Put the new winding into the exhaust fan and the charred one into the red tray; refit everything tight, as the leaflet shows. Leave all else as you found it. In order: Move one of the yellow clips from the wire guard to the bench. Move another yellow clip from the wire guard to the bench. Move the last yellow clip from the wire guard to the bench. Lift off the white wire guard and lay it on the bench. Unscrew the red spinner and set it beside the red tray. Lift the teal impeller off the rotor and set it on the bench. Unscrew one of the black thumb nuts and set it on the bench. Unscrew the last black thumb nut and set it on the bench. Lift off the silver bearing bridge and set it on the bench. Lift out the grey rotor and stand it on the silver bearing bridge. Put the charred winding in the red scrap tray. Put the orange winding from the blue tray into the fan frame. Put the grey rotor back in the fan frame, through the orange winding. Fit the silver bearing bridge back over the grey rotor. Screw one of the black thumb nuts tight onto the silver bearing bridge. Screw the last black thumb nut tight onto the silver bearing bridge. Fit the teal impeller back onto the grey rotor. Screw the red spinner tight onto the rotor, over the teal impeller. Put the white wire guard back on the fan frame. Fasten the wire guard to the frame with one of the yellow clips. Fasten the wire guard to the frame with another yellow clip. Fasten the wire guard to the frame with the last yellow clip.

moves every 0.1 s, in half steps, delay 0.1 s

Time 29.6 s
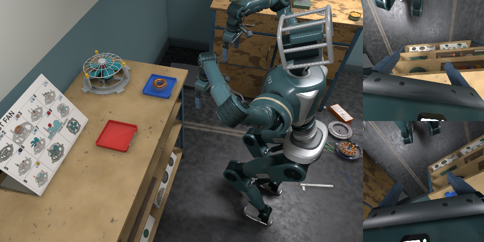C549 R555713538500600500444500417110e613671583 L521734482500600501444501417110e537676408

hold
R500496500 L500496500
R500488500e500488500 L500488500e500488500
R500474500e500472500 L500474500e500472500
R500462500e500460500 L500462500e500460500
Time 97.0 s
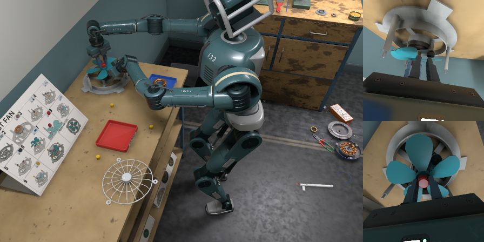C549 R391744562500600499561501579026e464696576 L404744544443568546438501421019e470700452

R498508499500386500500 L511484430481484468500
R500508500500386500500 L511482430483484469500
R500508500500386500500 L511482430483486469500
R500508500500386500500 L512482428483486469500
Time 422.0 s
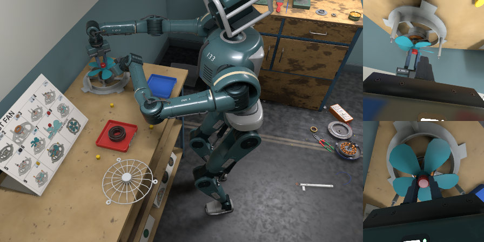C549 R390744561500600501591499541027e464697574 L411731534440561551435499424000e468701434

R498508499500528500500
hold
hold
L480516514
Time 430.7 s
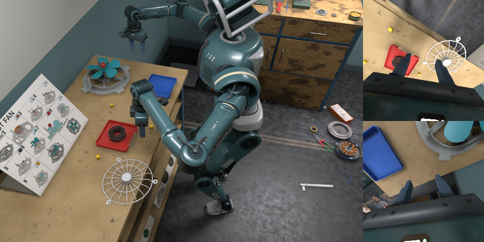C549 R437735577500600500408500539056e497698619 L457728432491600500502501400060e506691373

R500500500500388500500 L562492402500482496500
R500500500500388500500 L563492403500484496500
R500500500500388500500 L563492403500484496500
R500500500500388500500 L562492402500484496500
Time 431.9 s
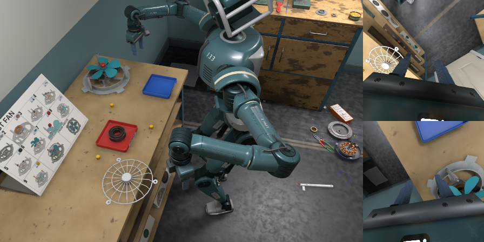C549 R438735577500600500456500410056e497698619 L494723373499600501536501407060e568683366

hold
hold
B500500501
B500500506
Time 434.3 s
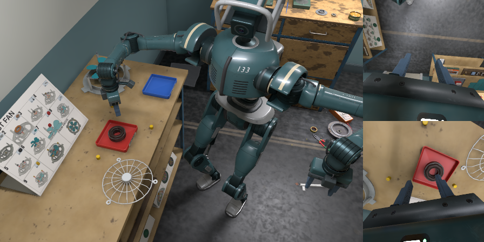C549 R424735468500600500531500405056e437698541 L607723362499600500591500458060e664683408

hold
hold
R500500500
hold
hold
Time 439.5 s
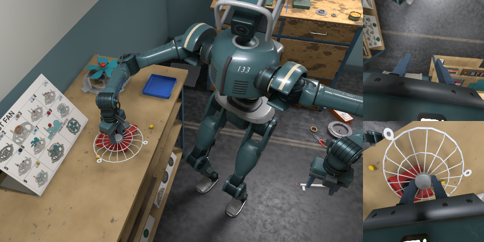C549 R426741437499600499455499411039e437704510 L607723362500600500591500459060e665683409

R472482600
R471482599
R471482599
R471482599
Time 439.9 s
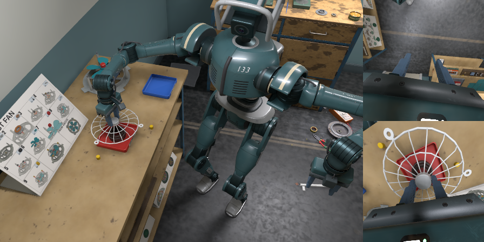C549 R421738458500600499455499411039e436701530 L607723362500600500591500459060e665683409

R471482599
R472482597
R470482596
R472482597
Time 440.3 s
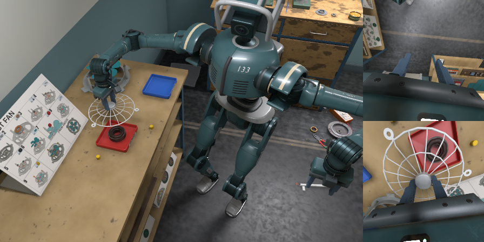C549 R415734478500600499455499411039e439697548 L607723362500600500591500459060e665683409

R472482597
R471482599
R471482599
R471482599
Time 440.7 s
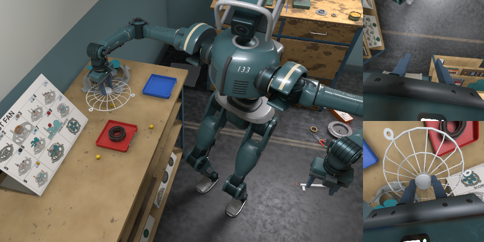C549 R409731499500600500455500411039e446691563 L607723362500600500591500459060e665683409

R471486599
R471490599
R471492599
R471496599502500501500
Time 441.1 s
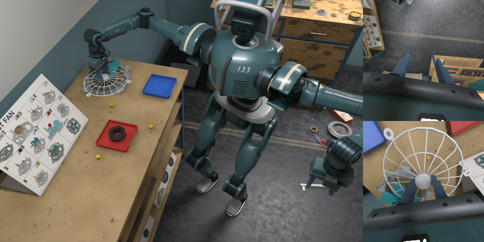C549 R403728519500600499455499411039e454684574 L607723362500600500591500459060e665683409

R471498599
R470498600
R469498605
R468500606e515496514
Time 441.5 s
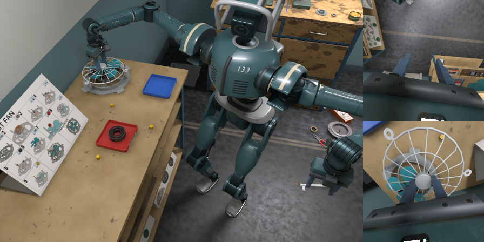C549 R396728540500600500455500411039e460679580 L607723362500600500591500459060e665683409

R474506593
R478514573
R489522542
R495522516
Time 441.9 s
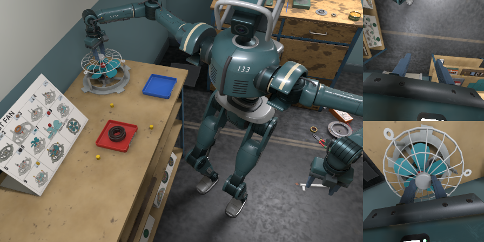C549 R391729559500600499455500411039e463678582 L607723362500600500591500459060e665683409

R500516500
hold
hold
hold
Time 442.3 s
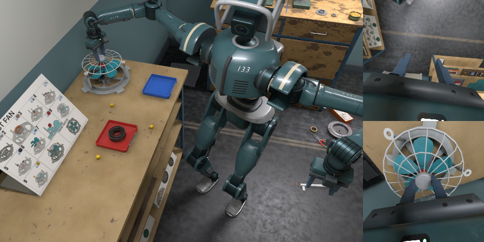C549 R390733561500600500455500411039e463678582 L607723362500600500591500459060e665683409

R501504503
R501510503
R501510503
R500508500
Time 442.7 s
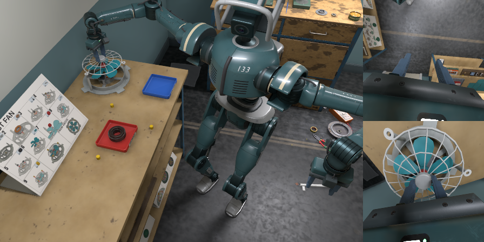C549 R390734561500600500455500411039e463678582 L607723362500600500591500459060e665683409

R500506500
R500506500
R500504500
hold
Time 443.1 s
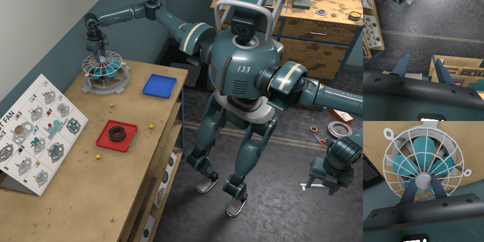C549 R390736562500600500455500411039e463678582 L607723362500600500591500459060e665683409

hold
hold
R500506500
R500514500
R500516500498498499500
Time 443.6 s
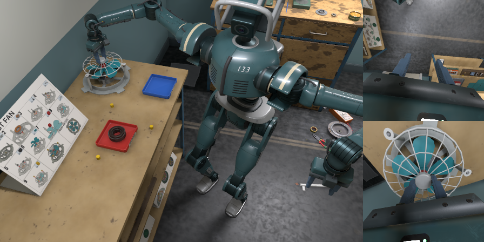C549 R390737561500600500455500411039e463678582 L607723362500600500591500459060e665683409

R500512500
R500506500500500500500
hold
hold
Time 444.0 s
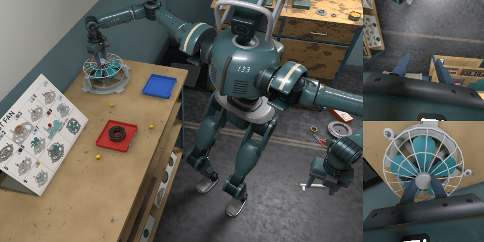C549 R390739561500600499455499411039e462678582 L607723362500600500591500459060e665683409

R500500500
R500500500500500500510
R500500500500500500508
hold
hold
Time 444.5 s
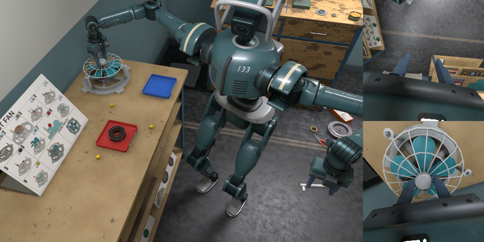C549 R390739561500600499455499411047e462678582 L607723362500600500591500459060e665683409

R500498500
R500484500
R501472498500502500485
R505468484500506500500
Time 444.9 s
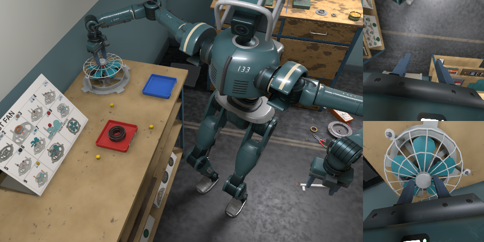C549 R390737561500600499455499411042e463678582 L607723362500600500591500459060e665683409

R510476467500510500500
R516486445500512500500
R520494430500514500500
R521500424500514500500
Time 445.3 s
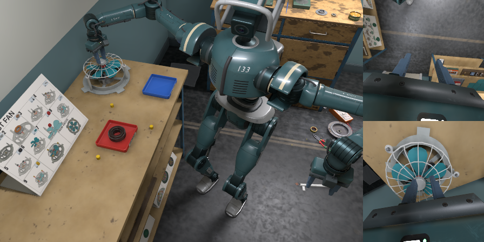C549 R393733553500600499449499414032e463678582 L607723362500600500591500459060e665683409

R521504424500514500500
R522508423500512500500
R523510421500512500500
R524512419498514499500
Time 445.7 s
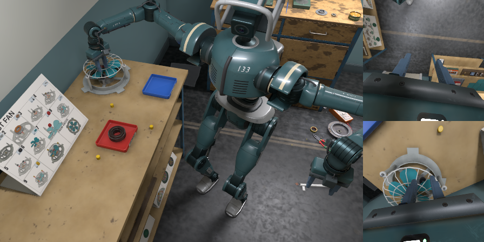C549 R397734537499600500441500419032e460679580 L607723362500600500591500459060e665683409

R522516423498514499500
R518520437500514500500
R514526452500514500500
R512540459500512500500
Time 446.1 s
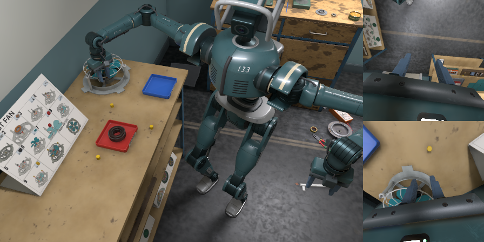C549 R401737522500600500433500426032e456682576 L607723362500600500591500459060e665683409

R513554457500512500500
R515570451500514500500
R515580446500514500500
R512572456498512499500
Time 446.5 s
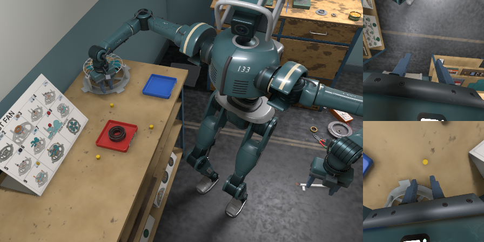C549 R404749513500600500426500433032e452686572 L607723362500600500591500459060e665683409

R508556470498512499500
R505540487499508502500
R502530497
R500516500
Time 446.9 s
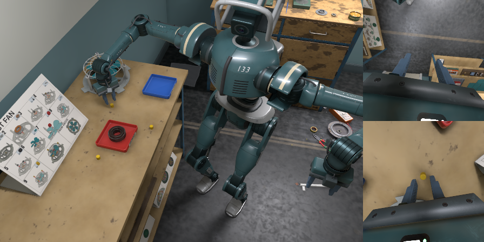C549 R405760508500600500421500438032e449691567 L607723362500600500591500459060e665683409

hold
hold
hold
R502510501
R502520501501500498494
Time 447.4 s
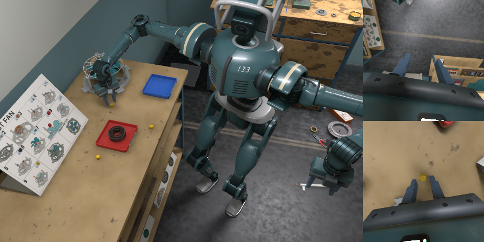C549 R405762508499600500421499438032e449691567 L607723362500600500591500459060e665683409

R502526501
R498524499
R498516499
R500508500
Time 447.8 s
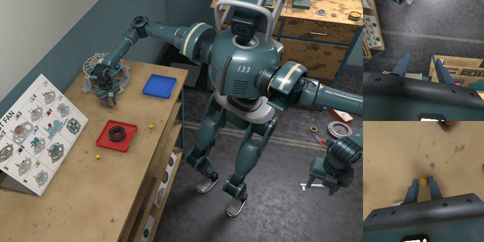C549 R405767508500600500421500438026e448692566 L607723362500600500591500459060e665683409

hold
hold
R500500500500500500474
hold
hold
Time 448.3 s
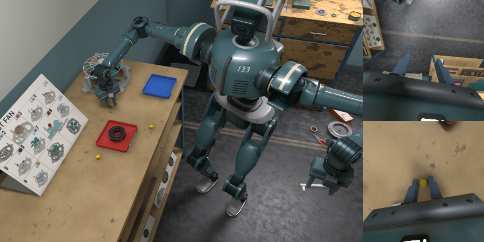C549 R406767508500600500421500438025e448693566 L607723362500600500591500459060e665683409

hold
R500498500
R500492500
R499484502
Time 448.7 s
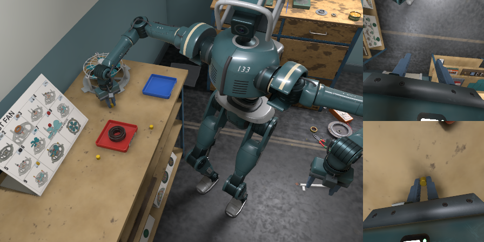C549 R406767508500600500421500438016e448693566 L607723362500600500591500459060e665683409

R498466508
R493446519
R486426536
R482414552
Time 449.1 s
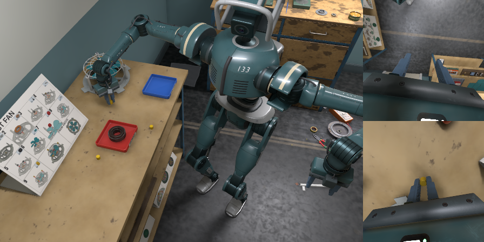C549 R405761509500600500421500438016e449690568 L607723362500600500591500459060e665683409

R478410559
R478414559
R480428555e519486523
R481444553500500500500
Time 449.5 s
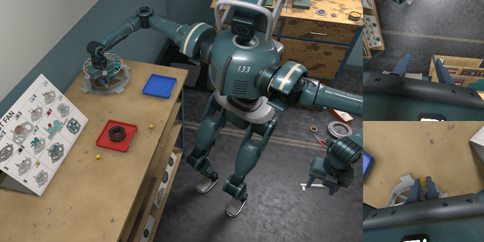C549 R401743521500600500421500438016e454684574 L607723362500600500591500459060e665683409

R480462555
R478476561
R474486577
R466488594
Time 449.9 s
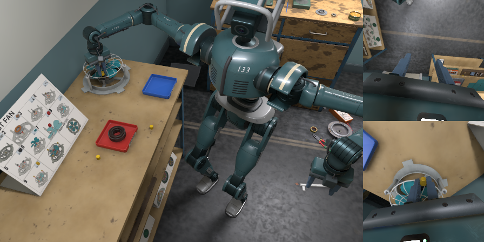C549 R397734532500600500421500438016e457681577 L607723362500600500591500459060e665683409

R465490596
R468492590
R471496585
R470498584
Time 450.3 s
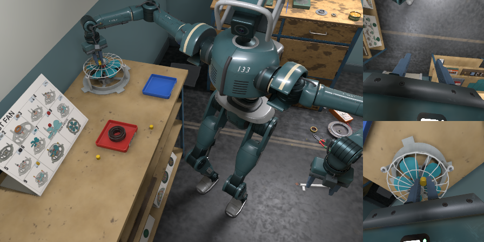C549 R390732552500600499421500438016e460679579 L607723362500600500591500459060e665683409

R469500586
R469502586
R468504588
R468504588
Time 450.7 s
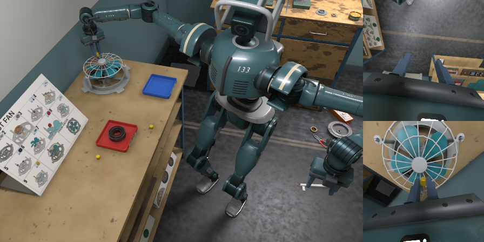C549 R384731569500600499421500438016e458680578 L607723362500600500591500459060e665683409

R471512578
R478520561
R487526534
R495526513
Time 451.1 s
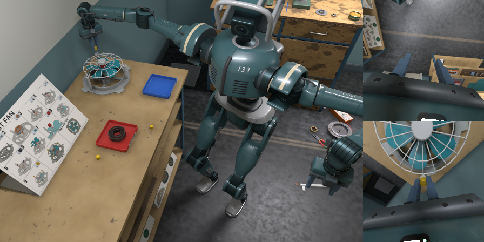C549 R379734586500600499421500438016e452685572 L607723362500600500591500459060e665683409

R499516502
hold
hold
hold
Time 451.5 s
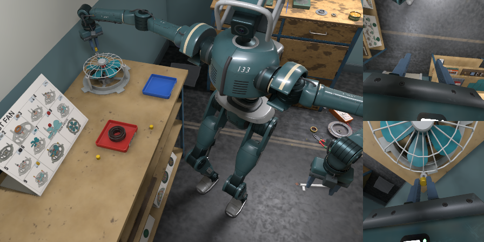C549 R378737587500600500421500438016e451686571 L607723362500600500591500459060e665683409

R500506500500502500500
R500512500
R500512500500502500500
R498510499
R500510500
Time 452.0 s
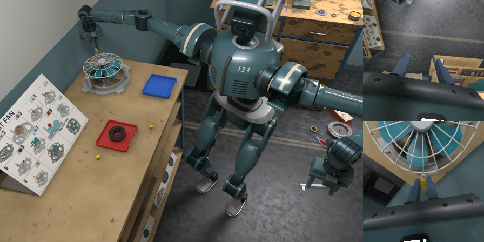C549 R378739587500600500421500439016e451686571 L607723362500600500591500459060e665683409

R500512500
R500508500
R500508500500500500500
hold
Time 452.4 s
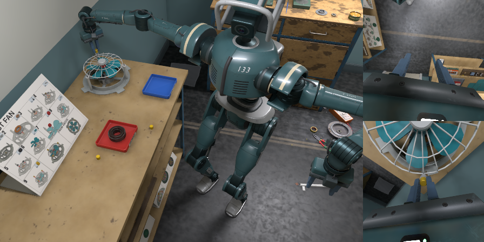C549 R378740587500600500421499439016e451686571 L607723362500600500591500459060e665683408

hold
R500506500
hold
R498504499
R497504501
R498502499
